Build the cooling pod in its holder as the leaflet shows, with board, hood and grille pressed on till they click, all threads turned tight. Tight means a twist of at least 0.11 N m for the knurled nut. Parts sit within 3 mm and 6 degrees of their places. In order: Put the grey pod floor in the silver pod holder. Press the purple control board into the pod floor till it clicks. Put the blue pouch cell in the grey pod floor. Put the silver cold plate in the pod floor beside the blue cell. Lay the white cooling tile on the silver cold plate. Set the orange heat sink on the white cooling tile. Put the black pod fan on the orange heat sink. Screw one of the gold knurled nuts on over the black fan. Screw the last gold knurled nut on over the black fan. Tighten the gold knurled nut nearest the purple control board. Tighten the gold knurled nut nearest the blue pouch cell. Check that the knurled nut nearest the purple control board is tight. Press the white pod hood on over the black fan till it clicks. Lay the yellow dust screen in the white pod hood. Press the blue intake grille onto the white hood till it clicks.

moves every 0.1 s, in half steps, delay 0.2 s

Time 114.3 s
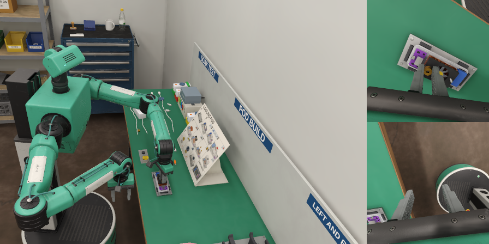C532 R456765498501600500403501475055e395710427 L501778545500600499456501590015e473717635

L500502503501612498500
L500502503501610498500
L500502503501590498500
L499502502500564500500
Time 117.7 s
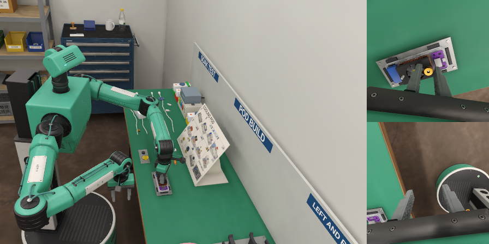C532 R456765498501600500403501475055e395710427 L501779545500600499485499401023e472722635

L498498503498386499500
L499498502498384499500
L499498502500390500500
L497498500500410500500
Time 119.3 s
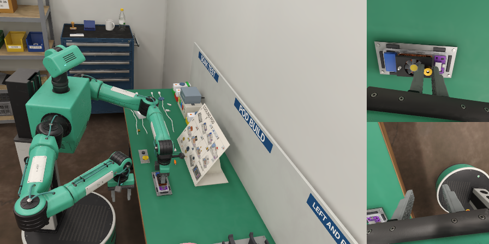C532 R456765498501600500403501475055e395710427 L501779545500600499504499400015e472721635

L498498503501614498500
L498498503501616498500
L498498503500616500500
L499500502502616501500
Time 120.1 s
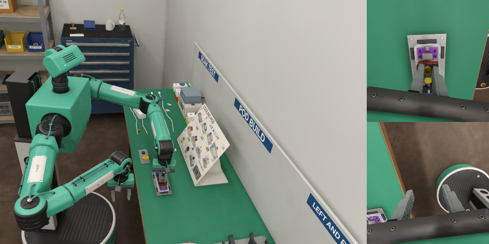C532 R456765498501600500403501475055e395710427 L501779545500600500400500507015e473717634

L498500503500616500500
L498500503500614500500
L498500503502614501500
L498500503503614500500
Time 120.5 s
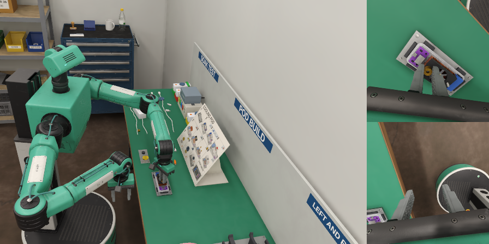C532 R456765498501600500403501475055e395710427 L501779545500600499439501579015e473717635

L498500503501616498500
L498500503500616500500
L498500503502612501500
L498500503502592501500
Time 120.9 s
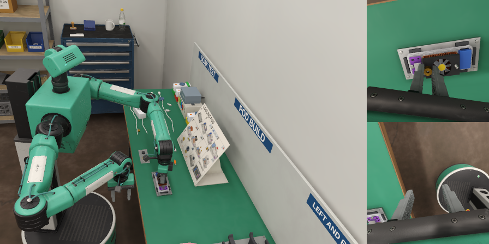C532 R456765498501600500403501475055e395710427 L501779545501600499518500598015e473716635

L498500503500564500500
L498500503500534500500
hold
hold
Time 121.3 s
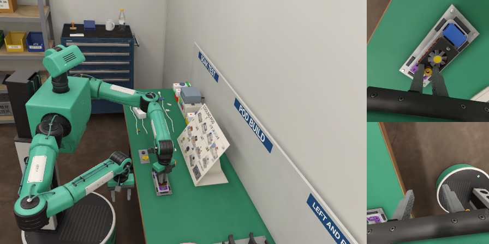C532 R456765498501600500403501475055e395710427 L501779545500600499575500566015e473715634

hold
L499498502500500500500
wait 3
L498498503500478500510
L498498503500452500508
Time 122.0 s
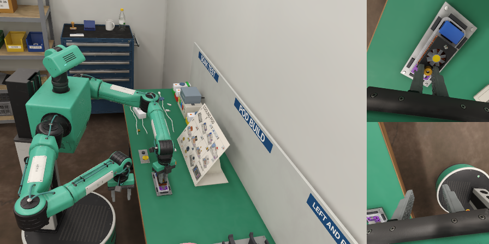C532 R456765498501600500403501475055e395710427 L501779545500600499579500562015e473715634

L498498503500422500500
L499498502500398500500
L499498502500388500500
L497498500500384500500
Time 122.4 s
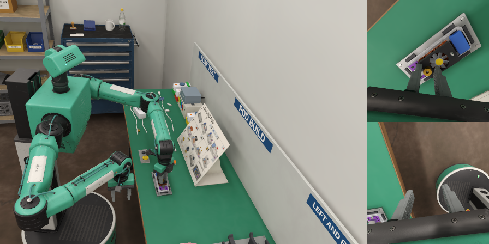C532 R456765498501600500403501475055e395710427 L501779545500600500547500589023e473715635

L497498500498384499500
L499498502498386499500
L499498504500386500500
L498498503500386500500
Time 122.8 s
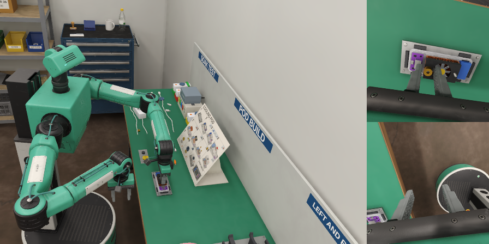C532 R456765498501600500403501475055e395710427 L501779545500600499464501593023e473716634

L497498500498384499500
L497498500498384499500
L499498502500386500500
L499498502500384500500
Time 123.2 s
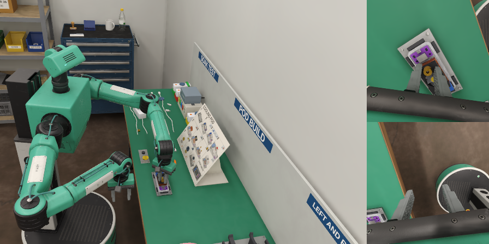C532 R456765498501600500403501475055e395710427 L501779545500600499407501536023e473717634

L499498502500384500500
L498498503498384499500
L498498503498386499500
L498498503500384500500
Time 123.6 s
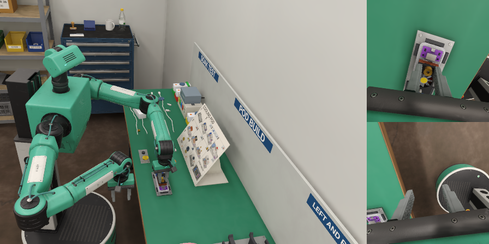C532 R456765498501600500403501475055e395710427 L502779545500600500411500455023e473718634

L499498502500382500500e496516495
L497498500500384500500
L497498500500386500500
L498498503500384500500
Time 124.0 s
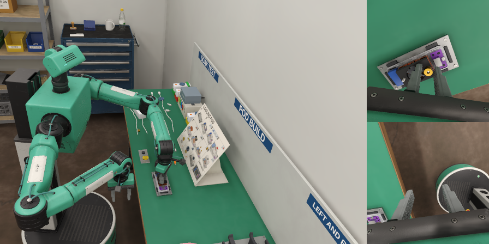C532 R456765498501600500403501475055e395710427 L502779545500600499475499403023e472720635

L498498503498384499500
L499498502498384499500
L499498502500384500500
L499498502500388500500
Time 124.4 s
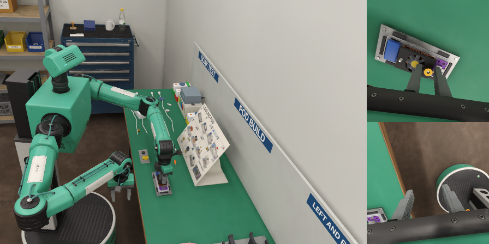C532 R456765498501600500403501475055e395710427 L501779545500600499555499416023e472722635

L497498500500410500500
L499498502500438500489
L498498503500488500500
L498498503500534500500
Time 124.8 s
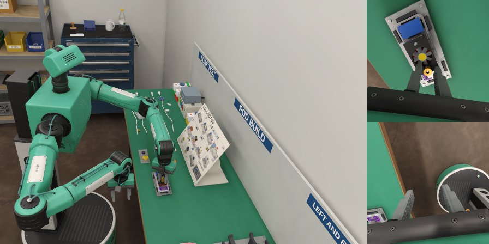C532 R456765498501600500403501475055e395710427 L501779545500600500597500474022e472724634

L498498503500576500500
L498498503500602500496
L498498503500612500500
L498498503501614498500
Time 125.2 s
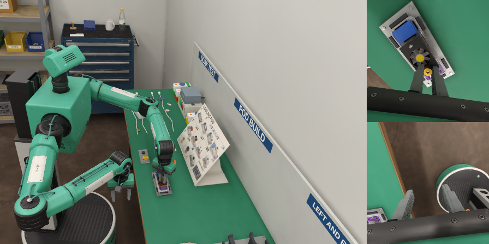C532 R456765498501600500403501475055e395710427 L501779545500600499583500444015e472723634

L499498502501614498500
L499498502500614500500
L498498503502616501500
L498498503500616500500
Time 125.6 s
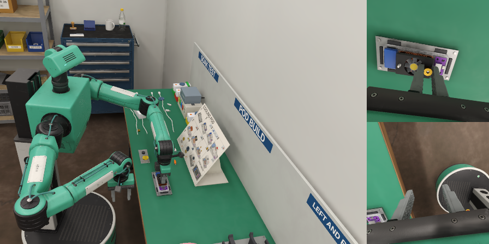C532 R456765498501600500403501475055e395710427 L501779545501600499514499401015e472721635

L498498503500616500500
L498498503500614500500
L498498503501614498500
L498498503501616498500
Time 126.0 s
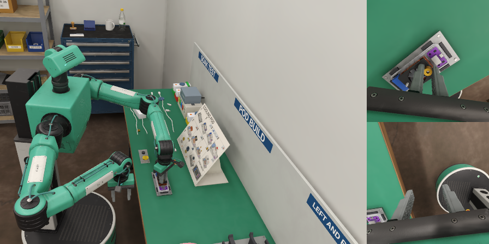C532 R456765498501600500403501475055e395710427 L501779545500600499436500423015e472719635

L499498502502616501500
L499498502502614501500
L498498503500616500500
L498498503500614500500
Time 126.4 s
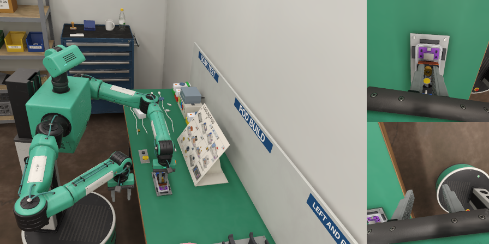C532 R456765498501600500403501475055e395710427 L502779545500600500400500497015e473717634

L498498503500616500500
L498498503500616500500
L498498503500616500500
L498500503500616500500
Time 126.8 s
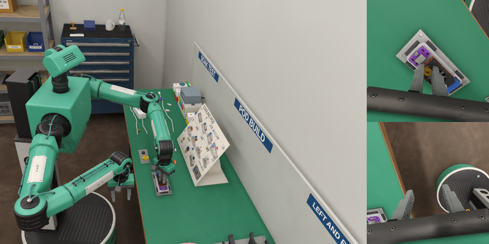C532 R456765498501600500403501475055e395710427 L501779545500600499431501572015e473716634

L498500503500616500500
L498500503503614500500
L498500503503614500500e498506493
L498500503500610500500
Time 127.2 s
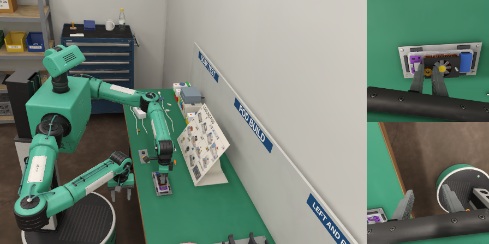C532 R456765498501600500403501475055e395710427 L501779545500600499509501600015e473715635

L498500503500592500500
L498498503500564500500
L498498503502534501500
hold
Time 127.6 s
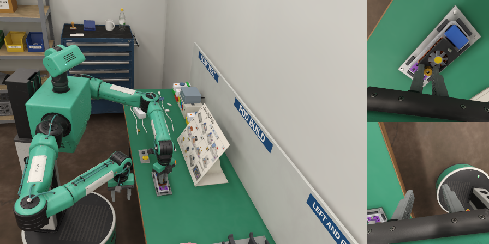C532 R456765498501600500403501475055e395710427 L501779545501600499572500570015e473715635

hold
hold
L498498503500478500510
L498498503500452500508
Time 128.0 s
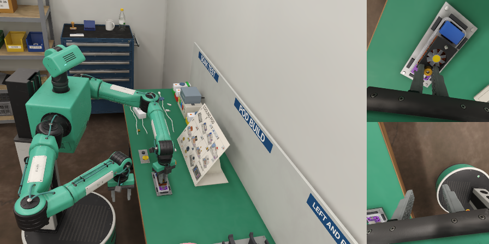C532 R456765498501600500403501475055e395710427 L501779545500600500578500562015e473715634

L499498502500422500500
L499498502498398499500
L497498500498386499500
L499498502500384500500
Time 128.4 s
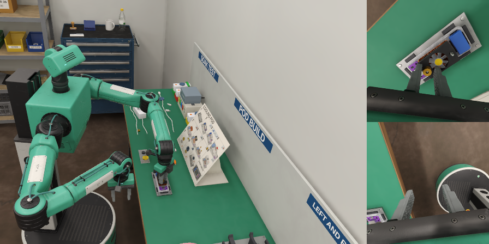C532 R456765498501600500403501475055e395710427 L502780545500600500547500588023e473715634

L499498502500384500500
L499498502500384500500
L497498500498386499500
L497498500498386499500
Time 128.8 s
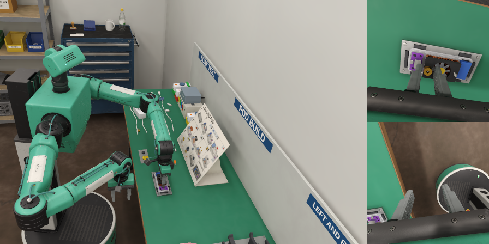C532 R456765498501600500403501475055e395710427 L502780545500600500464500593023e473716634

L498498503498384499500
L498498503500384500500
L499498502500384500500
L497498500498386499500
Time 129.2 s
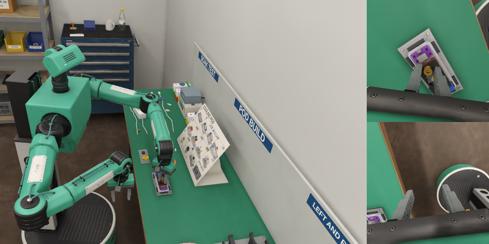C532 R456765498501600500403501475055e395710427 L502779545500600500407501536023e473717634

L499498502498386499500
L499498502500386500500
L499498502500384500500
L496498502500384500500
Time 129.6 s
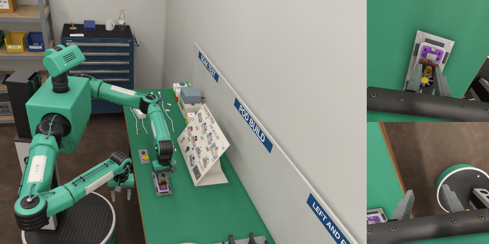C532 R456765498501600500403501475055e395710427 L502779545500600499411500455023e473718634

L498498503498386499500e498516499
L499498502498386499500
L499498502500384500500
L499498502500384500500
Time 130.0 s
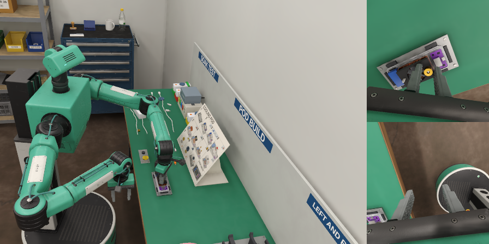C532 R456765498501600500403501475055e395710427 L501780545500600499474499403023e472719634

L496498502500384500500
L498498503498384499500
L499498502498384499500
L499498502500388500500
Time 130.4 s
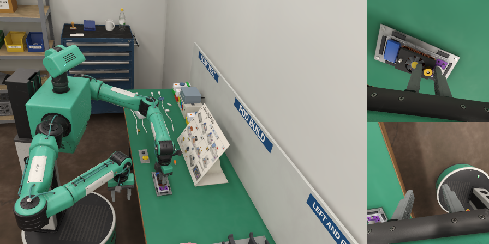C532 R456765498501600500403501475055e395710427 L501780545500600500555500416023e472722634

L497498500500408500500
L499498502500440500489
L498498503500488500500
L498498503500534500500
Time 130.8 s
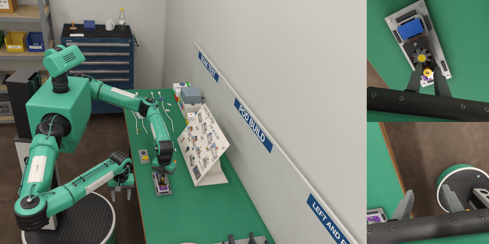C532 R456765498501600500403501475055e395710427 L501780545500600500596499474023e472723634

L499498502500574500500
L499498502500600500496
L499498502500614500500
L498498503500616500500
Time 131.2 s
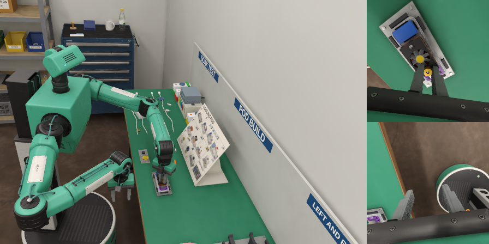C532 R456765498501600500403501475055e395710427 L502780545500600500584499445015e472723634

L498498503500616500500
L498498503501614498500
L499500502501616498500
L498500503502616501500
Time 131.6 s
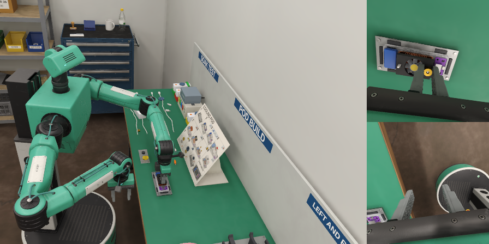C532 R456765498501600500403501475055e395710427 L502780545500600499515499401015e472721635

L498500503502616501500
L498500503500616500500
L498500503500616500500
L498500503500616500500
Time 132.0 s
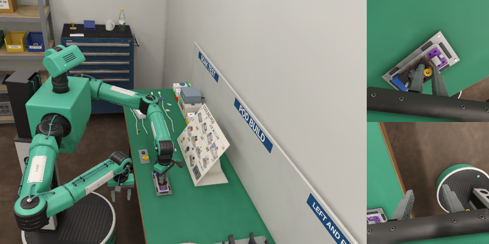C532 R456765498501600500403501475055e395710427 L502780545500600500436500423015e472719634

L498500503500614500500
L498500503501616498500
L498500503501614498500
L499500504500616500500
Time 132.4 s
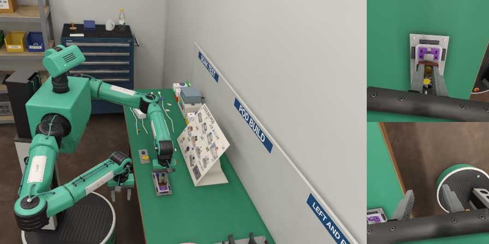C532 R456765498501600500403501475055e395710427 L501780545500600499400500496015e473717634

L499500504502616501500
L499500504501616498500
L499500502501618498500
L499500502500614500500
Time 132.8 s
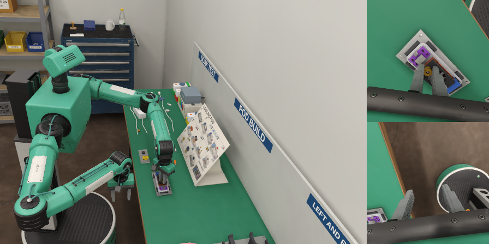C532 R456765498501600500403501475055e395710427 L501780545500600499431500572015e473716634

L499500502500614500500
L499500502500614500500
L499500502500616500500
L499500502500610500500
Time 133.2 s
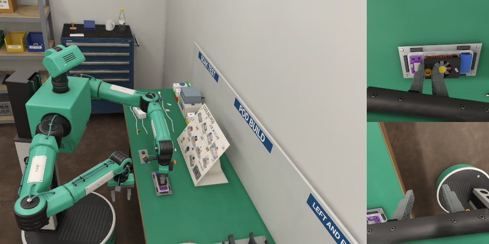C532 R456765498501600500403501475055e395710427 L501780545500600499508501600015e473715634

L499500502501592498500
L499500502501564498500
L499500502500534500500
hold
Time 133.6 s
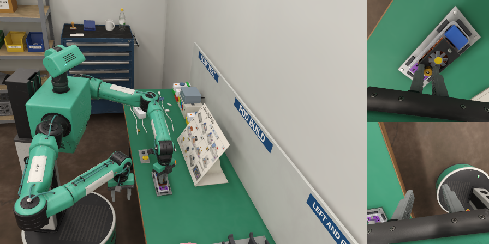C532 R456765498501600500403501475055e395710427 L501780545500600500572500570015e473714634

hold
hold
L499500502500500500514
hold
hold
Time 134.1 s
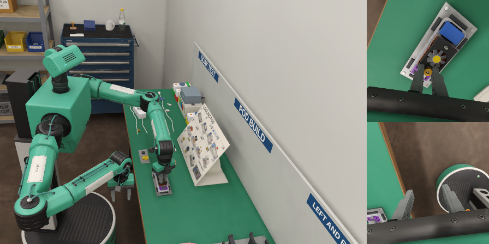C532 R456765498501600500403501475055e395710427 L501780545500600500578500562015e473714634

hold
L498486506498494499500
L495464514498486499500e504490515
L489454527500468500500e504484531
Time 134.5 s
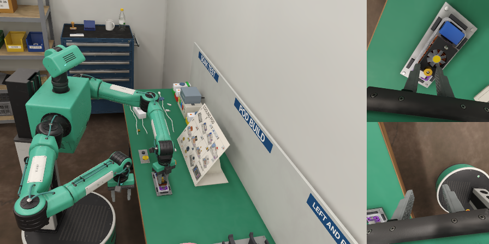C532 R456765498501600500403501475055e395710427 L501780545500600500578500562029e473714634

L482464544500448500500e506486545
L477482560500430500500e506494562
L471494571500416500500e504500571
L470498575500408500500e500504576
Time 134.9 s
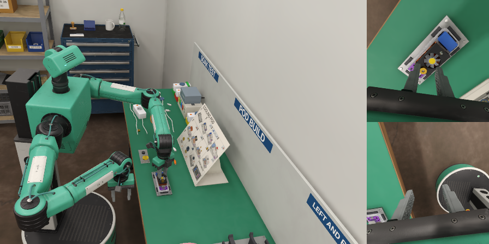C532 R456765498501600500403501475055e395710427 L500773550501600500563500578029e474711641

L470500580500404500500
L470500580499404502500
L470498580499404502500
L469498577500404500500
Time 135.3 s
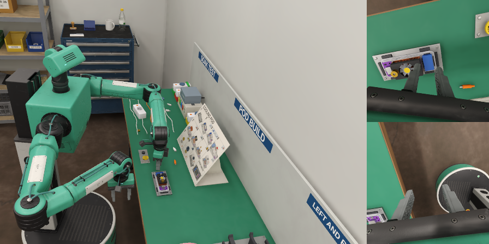C532 R456765498501600500403501475055e395710427 L494772565501600500503500600029e474711657

L469498577500404500500
L471500578500406500500
L470500580500404500500
L470498580499404502503
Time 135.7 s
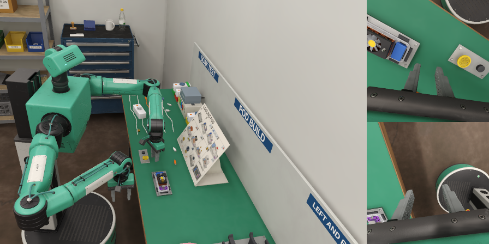C532 R456765498501600500403501475055e395710427 L488772582501600500437501578029e471712674

L469498577499404502500
L469498577500404500500e467502573
L471500578500404500500e464498571
L471500578500406500500e459502574
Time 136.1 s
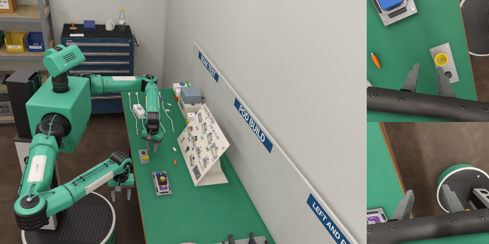C532 R456765498501600500403501475055e395710427 L482772598500600499402501519032e465713691

L470500580500404500500e454504573
L469498577500404500500e452500569
L470498580499404502503
L470498580499404502500
